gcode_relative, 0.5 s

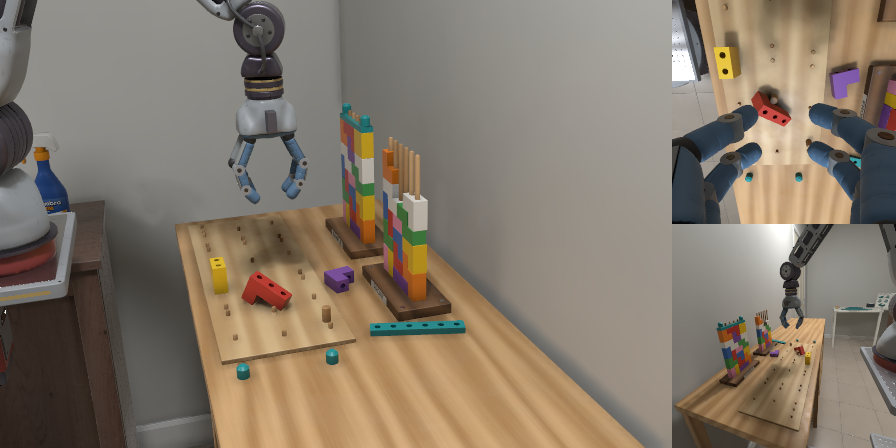R 691 -106 1031, 0 0 -100, 100 0 0, 41, tips 19 -29 147, 18 29 147, -18 29 146, -18 -29 147. Camera 498 -1220 1386, 24 91 -35, 96 -27 -4

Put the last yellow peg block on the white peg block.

G91 G1 X-72.1 Y38.5 Z-66.4 A0.3 B-0.3 C0.1 S41.4
